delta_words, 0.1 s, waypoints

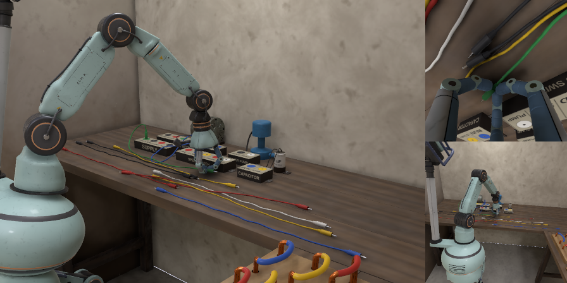R -23 549 1605, 9 99 -4, 38 0 93, 6, tips 0 -16 132, 5 5 130, -8 7 131. Base. Camera 560, 0 26 96, 100 1 0

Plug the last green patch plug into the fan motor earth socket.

R up 6 tipaway 0 close 6t500507496i495495496m505495496 B500500500
